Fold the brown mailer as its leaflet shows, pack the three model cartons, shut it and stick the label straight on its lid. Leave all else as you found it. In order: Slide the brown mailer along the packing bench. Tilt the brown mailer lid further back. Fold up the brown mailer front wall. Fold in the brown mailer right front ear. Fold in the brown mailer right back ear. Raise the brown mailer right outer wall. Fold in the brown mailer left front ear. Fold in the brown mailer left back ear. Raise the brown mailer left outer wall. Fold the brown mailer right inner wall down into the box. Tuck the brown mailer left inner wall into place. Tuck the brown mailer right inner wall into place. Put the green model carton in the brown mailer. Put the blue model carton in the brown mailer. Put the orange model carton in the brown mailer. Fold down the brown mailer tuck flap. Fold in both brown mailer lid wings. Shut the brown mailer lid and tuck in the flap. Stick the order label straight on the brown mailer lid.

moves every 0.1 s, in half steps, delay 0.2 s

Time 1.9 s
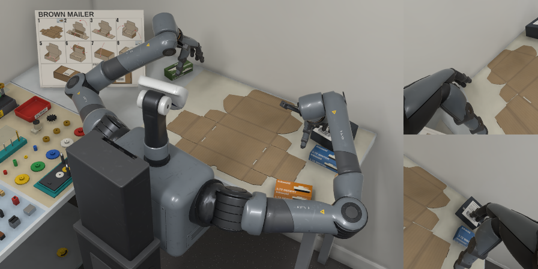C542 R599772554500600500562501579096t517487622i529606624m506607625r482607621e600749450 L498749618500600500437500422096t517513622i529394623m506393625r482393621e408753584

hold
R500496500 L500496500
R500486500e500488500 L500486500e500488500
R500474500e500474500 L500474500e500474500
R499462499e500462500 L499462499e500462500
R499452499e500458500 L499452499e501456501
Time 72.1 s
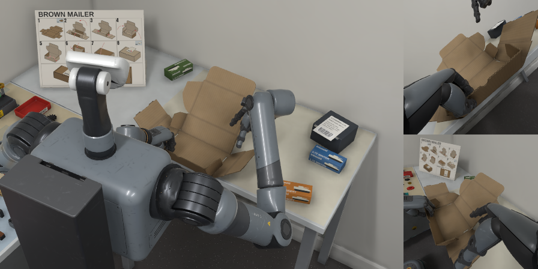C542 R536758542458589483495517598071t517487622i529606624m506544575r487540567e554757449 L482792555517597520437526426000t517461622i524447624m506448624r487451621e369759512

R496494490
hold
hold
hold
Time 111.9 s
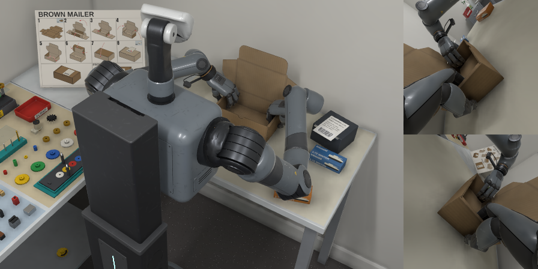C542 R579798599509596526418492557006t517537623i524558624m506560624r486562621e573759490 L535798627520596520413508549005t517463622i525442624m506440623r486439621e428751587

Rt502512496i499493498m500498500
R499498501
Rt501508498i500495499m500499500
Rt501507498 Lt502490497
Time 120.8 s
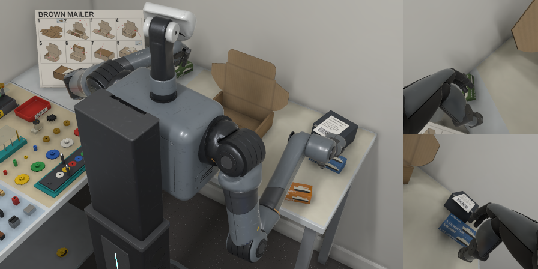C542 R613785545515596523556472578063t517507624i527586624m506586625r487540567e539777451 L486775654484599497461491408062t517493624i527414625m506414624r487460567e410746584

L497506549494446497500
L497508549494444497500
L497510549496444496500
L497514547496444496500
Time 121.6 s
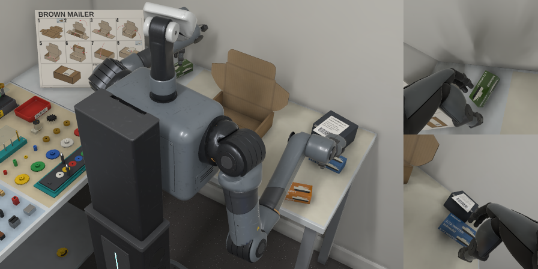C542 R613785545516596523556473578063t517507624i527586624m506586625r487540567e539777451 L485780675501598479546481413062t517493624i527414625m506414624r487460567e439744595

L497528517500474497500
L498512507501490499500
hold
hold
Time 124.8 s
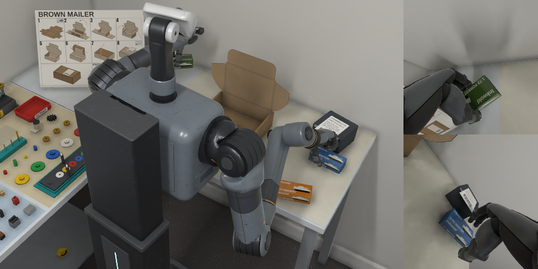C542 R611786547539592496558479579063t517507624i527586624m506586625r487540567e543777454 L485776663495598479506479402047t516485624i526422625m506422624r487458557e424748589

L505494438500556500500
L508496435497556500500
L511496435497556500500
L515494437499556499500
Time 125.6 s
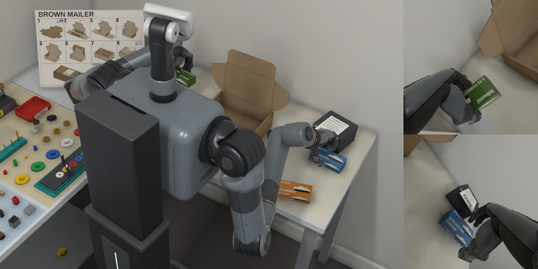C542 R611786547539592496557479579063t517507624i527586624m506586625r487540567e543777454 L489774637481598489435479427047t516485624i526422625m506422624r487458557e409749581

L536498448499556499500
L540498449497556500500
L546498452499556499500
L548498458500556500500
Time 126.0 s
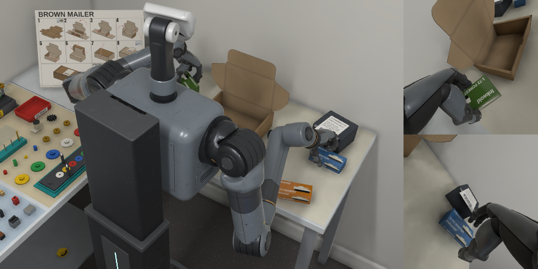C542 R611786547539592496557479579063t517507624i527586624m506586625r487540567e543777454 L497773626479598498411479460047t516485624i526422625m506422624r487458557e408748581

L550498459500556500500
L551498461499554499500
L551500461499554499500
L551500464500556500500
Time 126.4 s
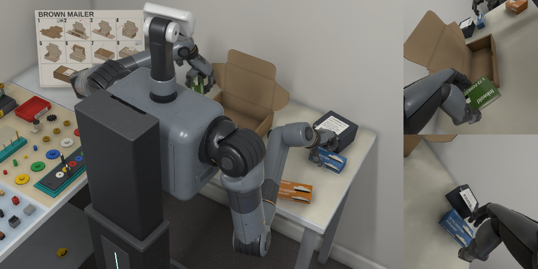C542 R611786547539592496557479579063t517507624i527586624m506586625r487540567e543777454 L507773617479598507402479501047t516485624i526422625m506422624r487458557e413747585

L556502467500556500500
L562504470499552499500
L573510476499538499500
L578514485500522500500
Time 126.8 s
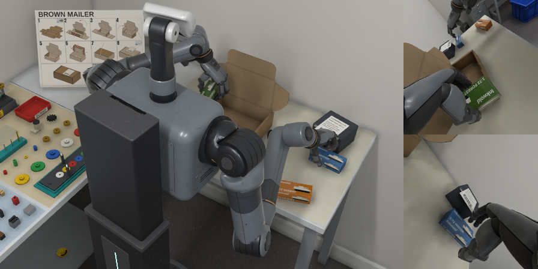C542 R611786547539592496557479579063t517507624i527586624m506586625r487540567e543777454 L519773609484598515411479540047t516485624i526422625m506422625r487458557e423746590

L557510494500510500500t502489499r500499499
L527504497
hold
hold
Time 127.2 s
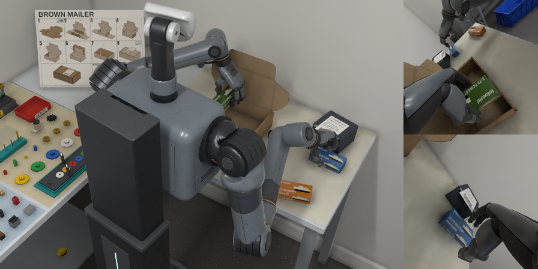C542 R611786547539592496558479579063t517507624i527586624m506586625r487540567e543777454 L533776606486598517418479554047t517485624i526422625m506422624r486457557e437746594

L499498501
hold
L500500500500502500500
hold
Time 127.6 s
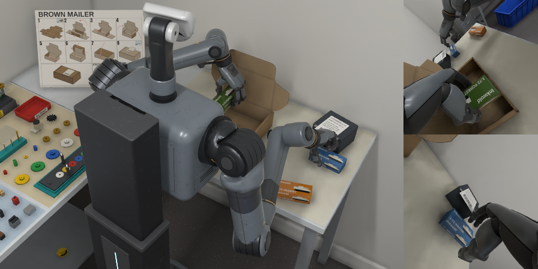C542 R611786547539592496557479579063t517507624i527586624m506586625r487540567e543777454 L533776606487598517418480553047t517485624i526422625m506422624r486457556e438746594

R503504500507498507500 L500508503500500500500
R509512497520494519500 L504526507
R516518496531492528500 L507544507
R519520494534494531500 L506554503
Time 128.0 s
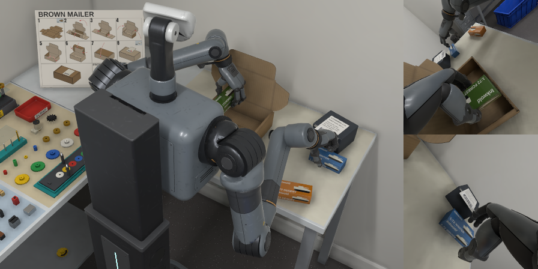C542 R611787547535594500557478579063t517507624i527586624m506586625r487540567e543777454 L533777607487598517418480554047t517485624i526422625m506422624r486457556e438746594

R514520495527496524500 L501558501
R507518499514498512500 L500558500
R501516501 L499550501
R500512503 L497540500
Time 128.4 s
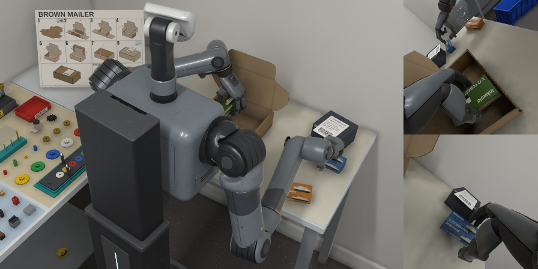C542 R614791547517596522559473576063t517507624i527586624m506586625r487540567e541777449 L534789608486598517418479554047t517485624i526422625m506422624r486457556e438749592

R500512500 L500524500t500495500i500503500m500502500
R500512500 L501510499t499500500i500501500m500501500
R500508500 Lt500501500i500499500m500499500
Lt500501500i500498500m500498500
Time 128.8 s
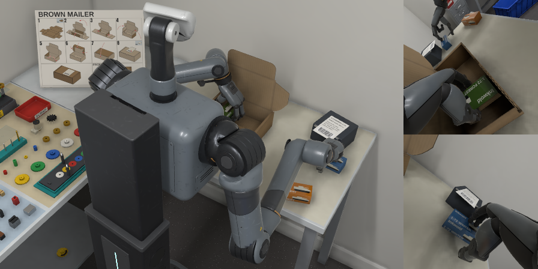C542 R614794548516596522559472576063t517507624i527586624m506587624r487540567e541777449 L534796608487598517418480554047t517486624i526422625m506422625r486457556e437752590

Lt501502500i500497500m500497500
Rm500499501 Lt500503500i500497500m500497500
L500486500t500504500i500496500m500497500
L500464500t500502500m500497500r500502504
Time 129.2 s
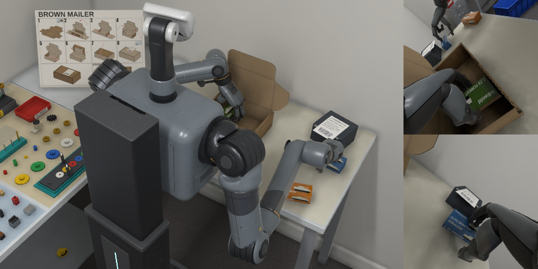C542 R614794548517596523559472576063t517507624i527586624m506587624r487540567e541777449 L534796608487598517418480554052t517488624i527419625m506420625r486457556e437752590

L501450501r500503506
L501444501r500503507
L499438501t500499500r500501506
L496426501r500500504
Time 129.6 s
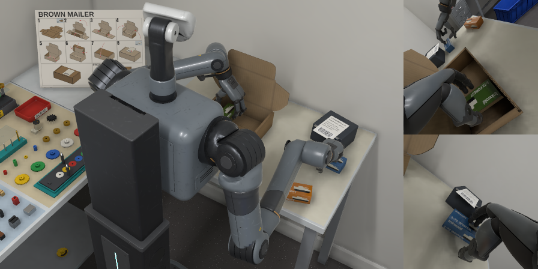C542 R614794548517596523559471576063t517507624i527586624m506587625r487540567e540777449 L534787608487598517418480554058t517491624i527416625m506416625r487460562e438749592

Rm500499501 L487432504497488494500t500502500i500498500m500497500
L471458510495470486500r500500501
L460482515494456479500m500498500r500500501
L455490517491452476500
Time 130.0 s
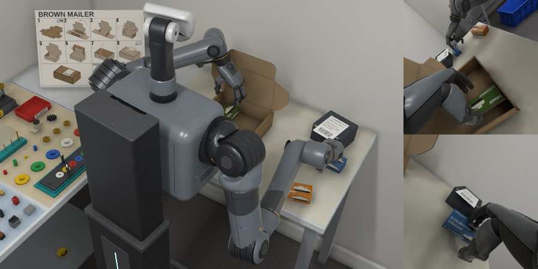C542 R614794548517596523559471576063t517507624i527586624m506586625r487540567e540777449 L532774608489598515414483549060t517491624i527415625m506415625r487460566e436746594

Rm500499500 L457490515491452476500e428530449
R500508500 L458490514492452477500
L461496514489452480500
L464506511486452485500
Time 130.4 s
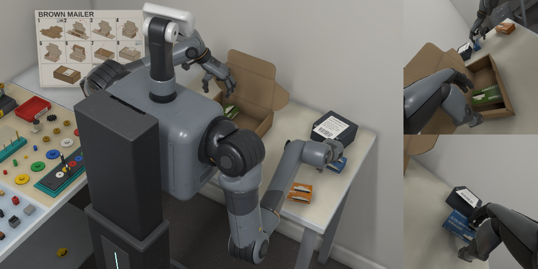C542 R614794548517596523559471576063t517507624i527586624m506587625r487540567e541777449 L523771611503600507401502516062t517492624i527414625m506414625r487460567e421751586

L468512510483450488500
L468514510483450488500
L467514509485450490500
L467516509483452491500
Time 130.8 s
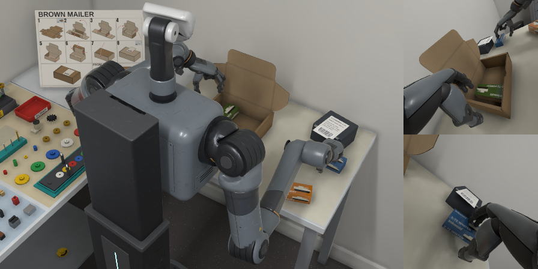C542 R614794548517596523559471576063t517507624i527586624m506587624r487540567e540777449 L515772614514599500403513478062t517492624i527414625m506414625r487460567e410757574

Rm500498500 L469516507482452489500
L469514507482450489500
L476528503486458491500
Rm500498501 L492550497492470494500
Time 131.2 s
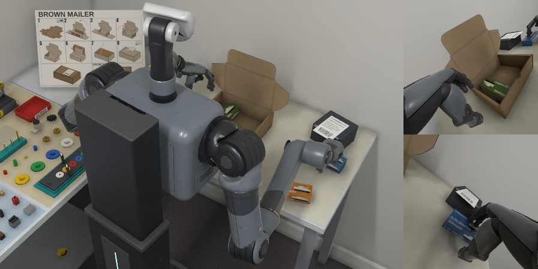C542 R614794548517596523559471576063t517507624i527586624m506587624r487540567e540777449 L508775615523597493419515443062t517492624i527414625m506414625r487460567e406762561

L507560493494484497500
L517554489
L516540491
L509522495
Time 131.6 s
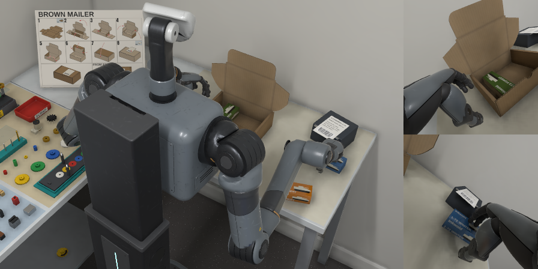C542 R614794548517596523559471576063t517507624i527586624m506587625r487540567e540777449 L507785614529595492432514428062t517492624i527414625m506414625r487460567e407767550

L504508499
hold
hold
hold
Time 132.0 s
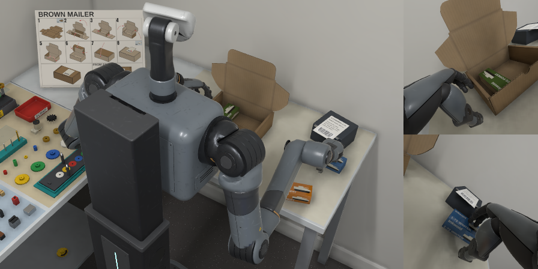C542 R614794548517596523559471576063t517507624i527586624m506587625r487540567e540777449 L509789613529595492432514428062t517492624i527414625m506414625r487460567e408768548

R503498497
R507488496494500500500t500499500i500499500
R515484502483504488500t500504500i500497500m500497499r500500499
R522486507473506476500t500501499i500499500m500500499
R524490511467508470500t500501500
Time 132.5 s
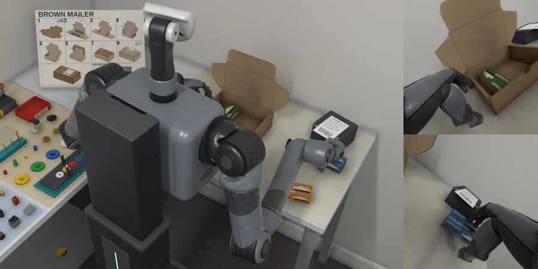C542 R615792547518596520559473576062t517507624i527586624m506585625r487540567e541777449 L509789613528595492432514428062t517492624i527414625m506414625r487460567e408768548

R526492514467508470500 L500500500
R523500516480506481500
R518508516
R508518512
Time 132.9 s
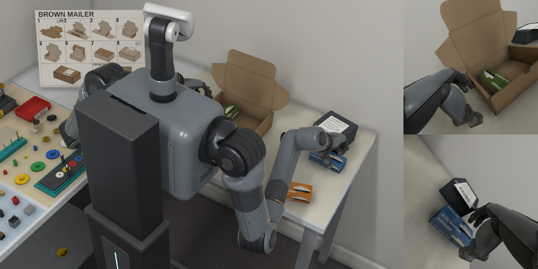C542 R621790549538593497558479579060t517508624i527585624m506585624r487540566e547777456 L509789613528595492432514428062t517492624i527414625m506414625r487460567e408768548

R503522506
R501524501
R500522500t500502500i500497500m500497500
Rt500508500i499491500m500492500
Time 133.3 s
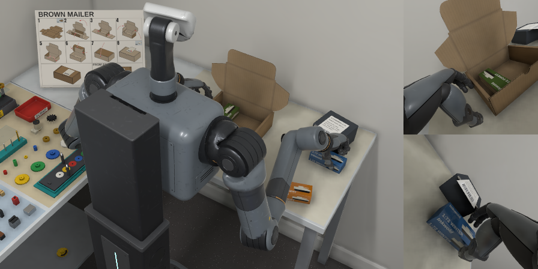C542 R623794551539592496558479578060t517508624i527585624m506585624r487540566e548777459 L509789613528595492432514428062t517492624i527414625m506414625r487460567e408768548

R500504500t500511500i499488500m500488500
Rt500511500i499489500m500489500
Rt500500499i500501500m500501500
Rt500505499i500501500m500500499
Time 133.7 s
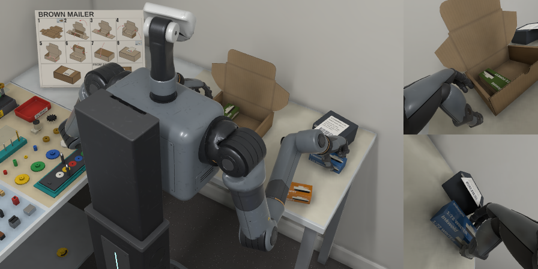C542 R623797551539592496558479578048t517513624i526577625m506578625r487540566e548777458 L509789613528595492432514428062t517492624i527414625m506414625r487460567e408768548

Rt501509499i500498500m500498499r500500497
Rt501510499i500495499m500495499
R499498499r500500497
R492490491t501511499i500494499m500493499r500500497
R485482481r500500497
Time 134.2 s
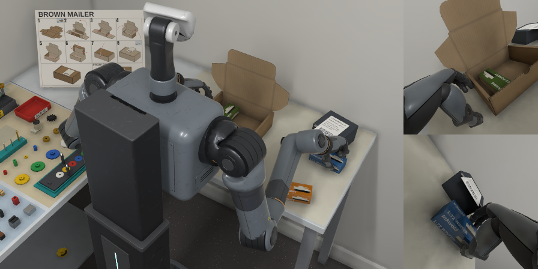C542 R623797551539592496558479578047t517514623i526577625m506579624r487540564e548777458 L509789613528595492432514428062t517492624i527414625m506414625r487460567e408768548

R481472474r500500497
R480462472
R480448481499496501500r500501497
R478436493499490501500
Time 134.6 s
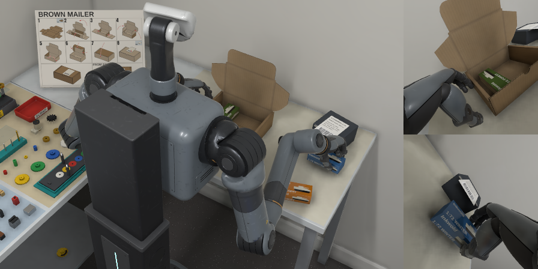C542 R620792547539592496558479578046t517514623i526576624m506578624r487540560e546777455 L509789613528595492432514428062t517492624i527414625m506414625r487460567e408768548

R463436513500476500500
R445444529500460500500r500501499
R431460540500452500500
R422476548500448500500
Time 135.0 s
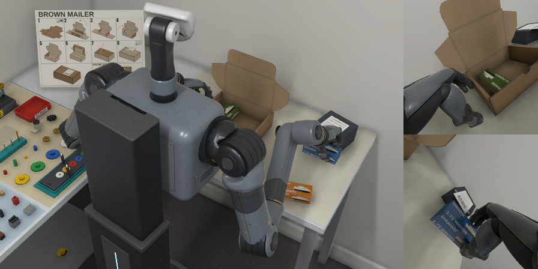C542 R613780547539592501547479586046t517514624i526576624m506578624r487541558e547776453 L509789613528595492432514428062t517492624i527414625m506414625r487460567e408768548

R419488551501446501500
R417492549500444503500
R419492548500446503500
R420494549501446501500
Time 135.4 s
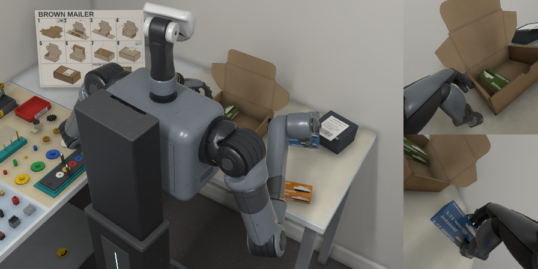C542 R596774557536592516511479597046t517514624i526576624m506578624r487542557e552774451 L509789613528595492432514428062t517492624i527414625m506414625r487460567e408768548

R419496551501446501500
R420496552501446501500
R422496554500444503500
R424498557500444503500
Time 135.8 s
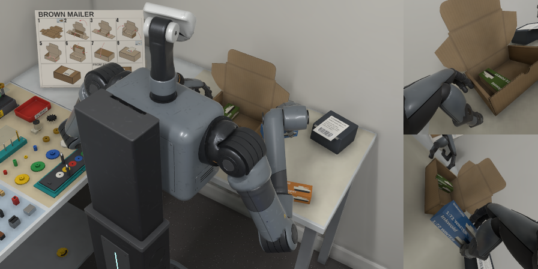C542 R576773570526592530468479592046t517514624i526576624m506578624r487542557e562771455 L509789613528596492432514428062t517492624i527414625m506414625r487460567e408768548

R427498559501446501500e534484564
R430498562501446501500e530484573
R435502571501446501500e528476586
R447504579501450501500e525470594
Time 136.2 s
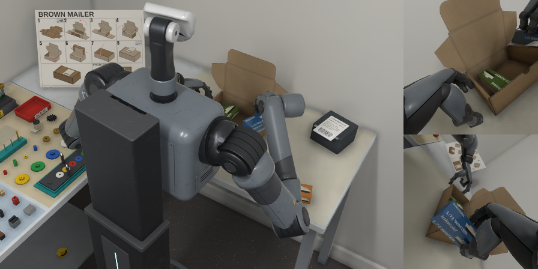C542 R561773581514592537437479575046t517514624i526576624m506578624r487542557e569768463 L509789613528596492432514428062t517492624i527414625m506414625r487460567e408768548

R466508584499468501500e511474591
R481510580499486501500
R491508555501496501500
R496504528
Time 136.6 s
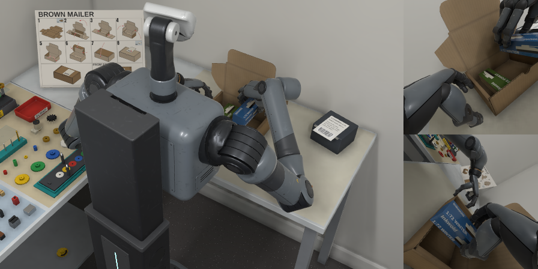C542 R551774597502592539418479553046t517514624i526576624m506578624r487542557e574763482 L509790613528596492432514428062t517492624i527414625m506414625r487460567e408768548

hold
hold
hold
hold
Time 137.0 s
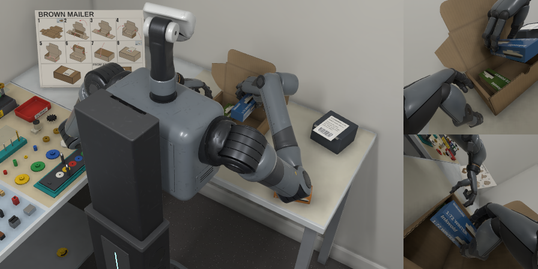C542 R550775603501592539418479552046t517514624i526576624m506578624r487542557e573761489 L509789613528595492432514428062t517492624i527414625m506414625r487460567e408768548

R503516506
R505534512500498500500 L501500499
R505550509 L501500499
R503558503
R500560500
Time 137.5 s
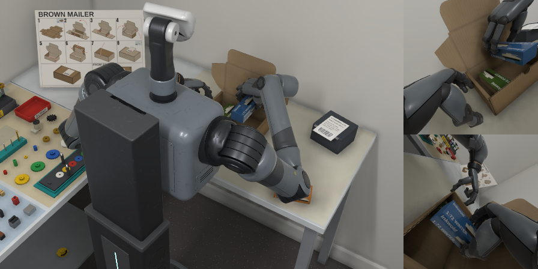C542 R551778604501592540417478552046t517514624i526576624m506578624r487542557e572761489 L509789613528596492432514428062t517492624i527414625m506414625r487460567e408768548

R500556500
R500544500
R499532499t500508499i500496500m500496499r500501499
R499518499t500503500i500499500m500499500r500501500
